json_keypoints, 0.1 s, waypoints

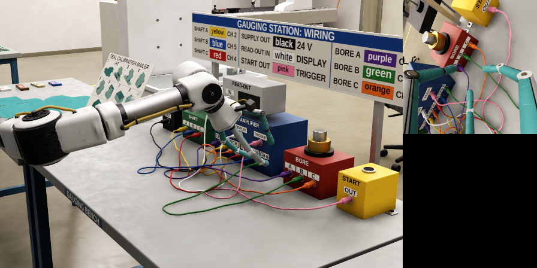R 790 -495 983, 69 10 -72, -71 -10 -69, 61, tips 0 -37 200, 32 18 199, -31 18 200. Base. Camera 97 -1719 1447, 38 88 -28, 92 -40 -1
{"arm": {"points": [707.7, -506.5, 1069.6, 818.9, -490.6, 1011.1, 761.2, -499.0, 955.1], "thumb": [0.0, -37.5, 199.6], "index": [31.8, 18.4, 199.3], "middle": [-31.2, 18.4, 199.8]}, "base": [0.0, 0.0, 0.000]}

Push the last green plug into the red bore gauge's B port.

{"arm": {"points": [674.4, -506.7, 1098.2, 780.5, -489.4, 1031.5, 719.9, -499.0, 980.4], "thumb": [0.0, -37.1, 199.6], "index": [32.0, 18.7, 199.6], "middle": [-30.9, 18.4, 199.9]}, "base": [-0.3, 0.5, 0.000]}
